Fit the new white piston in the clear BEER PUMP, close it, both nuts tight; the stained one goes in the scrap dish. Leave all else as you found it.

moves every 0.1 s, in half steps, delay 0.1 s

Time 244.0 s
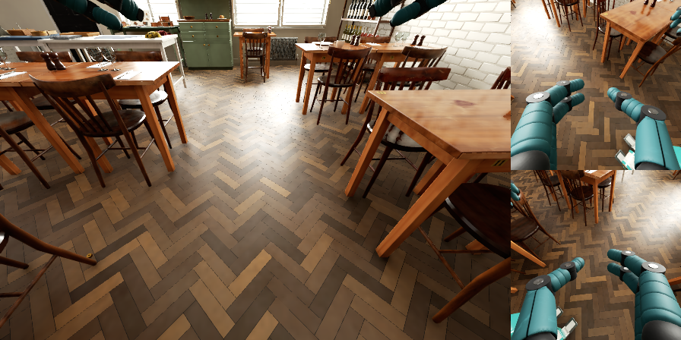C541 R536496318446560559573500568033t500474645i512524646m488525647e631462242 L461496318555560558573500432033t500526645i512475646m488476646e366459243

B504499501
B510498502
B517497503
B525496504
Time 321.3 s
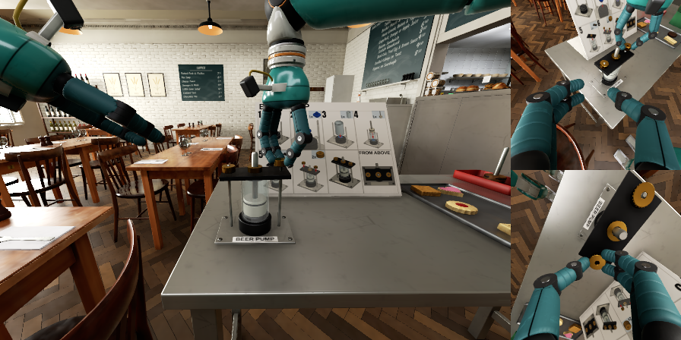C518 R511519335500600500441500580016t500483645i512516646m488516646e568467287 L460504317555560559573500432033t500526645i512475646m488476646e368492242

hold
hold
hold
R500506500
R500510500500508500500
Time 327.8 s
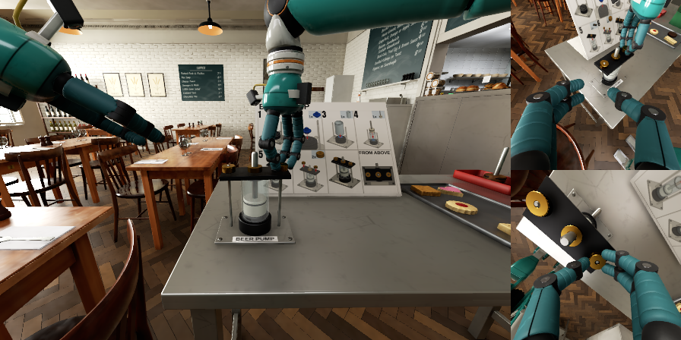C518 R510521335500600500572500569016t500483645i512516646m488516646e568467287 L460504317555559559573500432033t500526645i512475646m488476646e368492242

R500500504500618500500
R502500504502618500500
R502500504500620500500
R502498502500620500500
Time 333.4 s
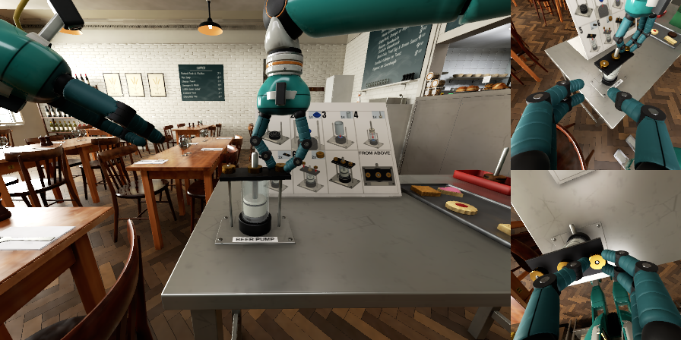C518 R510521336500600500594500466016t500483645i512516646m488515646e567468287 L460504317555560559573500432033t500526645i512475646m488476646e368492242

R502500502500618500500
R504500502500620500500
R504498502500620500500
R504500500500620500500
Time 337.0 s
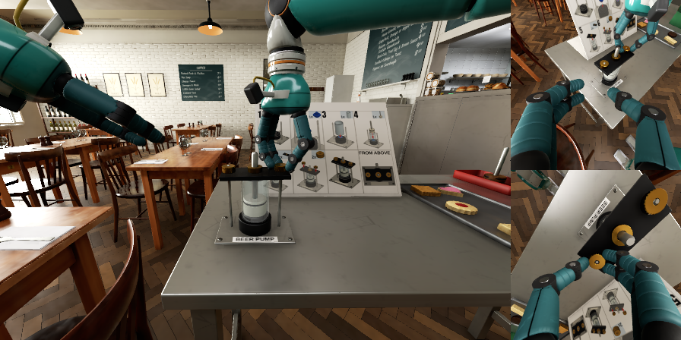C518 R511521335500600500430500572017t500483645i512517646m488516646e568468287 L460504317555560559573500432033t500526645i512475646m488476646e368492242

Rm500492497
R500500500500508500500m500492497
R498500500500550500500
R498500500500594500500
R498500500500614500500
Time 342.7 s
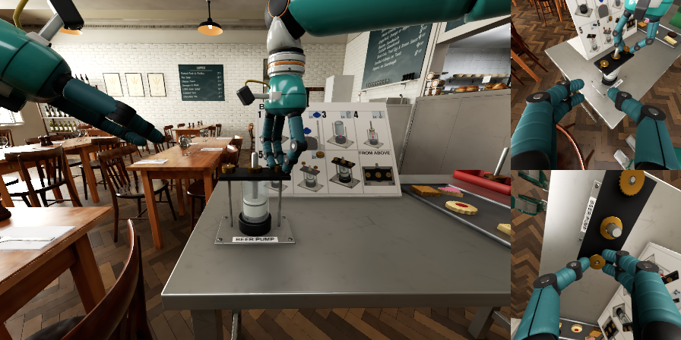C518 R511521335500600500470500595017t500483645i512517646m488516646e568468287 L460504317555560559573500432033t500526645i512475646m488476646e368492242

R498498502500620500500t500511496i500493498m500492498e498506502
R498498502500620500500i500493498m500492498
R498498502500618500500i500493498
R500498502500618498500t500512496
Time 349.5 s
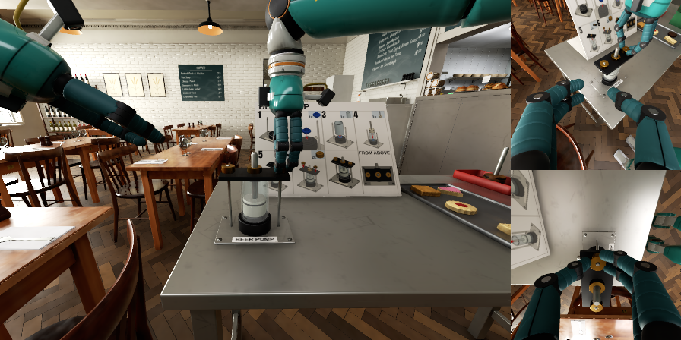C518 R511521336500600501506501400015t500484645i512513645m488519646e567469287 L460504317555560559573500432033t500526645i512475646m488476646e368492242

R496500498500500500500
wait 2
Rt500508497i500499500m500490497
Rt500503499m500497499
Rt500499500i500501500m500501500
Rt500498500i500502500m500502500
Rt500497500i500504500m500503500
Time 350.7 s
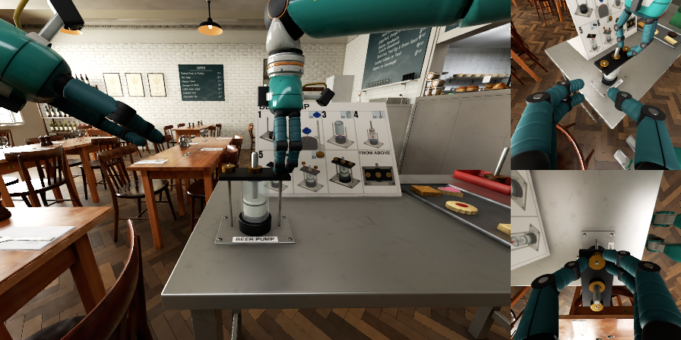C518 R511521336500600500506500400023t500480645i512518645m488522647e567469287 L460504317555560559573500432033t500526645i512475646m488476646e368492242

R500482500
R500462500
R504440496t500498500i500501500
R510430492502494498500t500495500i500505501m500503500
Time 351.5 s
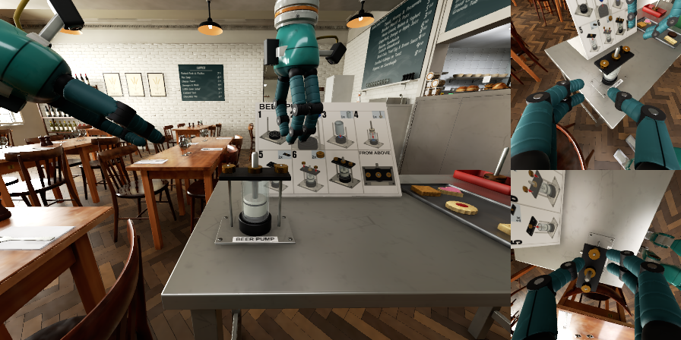C518 R514506333504599516535514407032t500475645i512523646m488524647e573462285 L460505317555560559573500432033t500526645i512475646m488476646e368492242

R534502472538424484500i500501500
R534500470538424484500i500501500
R534502470538424484500
R534502472538424484500
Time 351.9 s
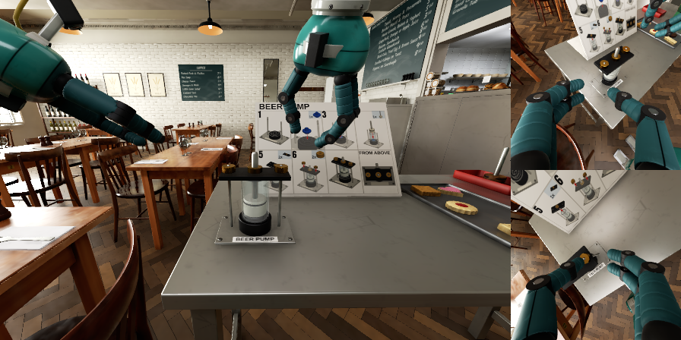C518 R521505327497589545581529449034t500474645i512525646m488525647e592461279 L460504317555559559573500432033t500526645i512475646m488476646e368492242

R536502472538424484500
R536500472540422484500
R536502474540422486500
R536502474538424486500
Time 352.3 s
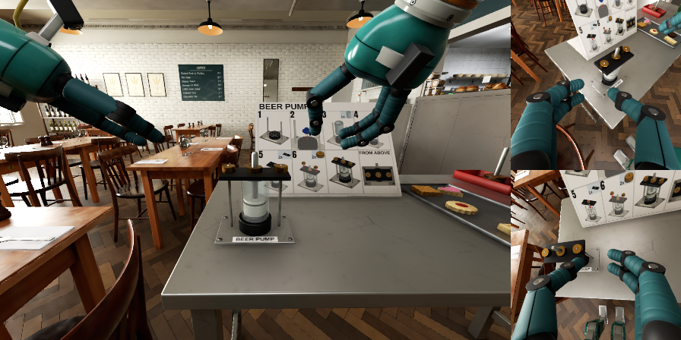C518 R529505322475574563597524511034t500474645i512525647m488525647e612463265 L460504317555559559573500432033t500526645i512475646m488476646e368492242

R534500476536428486500e569482404
R530500480532434486500
R522500486524452490500
R514498492516470494500
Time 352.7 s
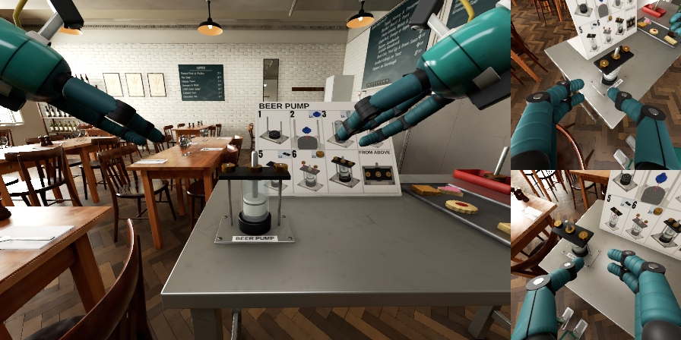C518 R535505317451562561580504560034t500474645i512525647m488525647e628460246 L460504317555560559573500432033t500526645i512475646m488476646e368492242

R506500496508484498500
hold
hold
hold
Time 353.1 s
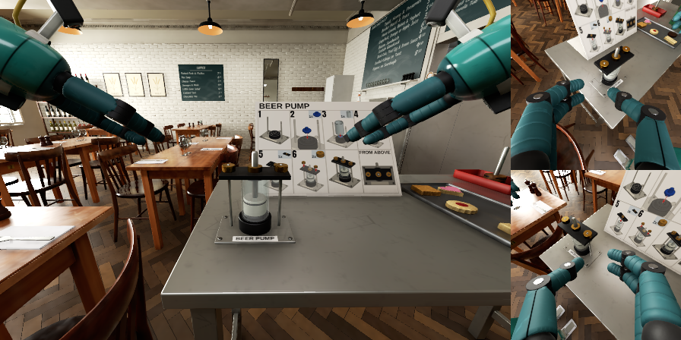C518 R536505316445559559573500568034t500474645i512525647m488525647e630458240 L460504317555560559573500432033t500526645i512475646m488476646e368492242

hold
hold
hold
hold
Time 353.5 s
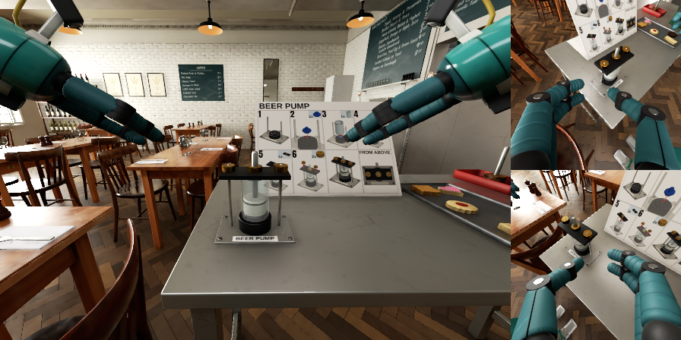C518 R536505316445559559573500568034t500474645i512525647m488525647e630458240 L460504317555560559573500432033t500526645i512475646m488476646e368492242

hold
hold
hold
hold
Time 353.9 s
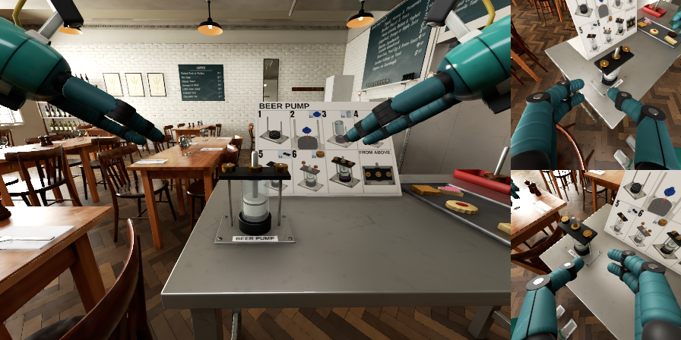C518 R536505316445559559574500568034t500474645i512525647m488525647e630458240 L460504317555560559573500432033t500526645i512475646m488476646e368492242

done
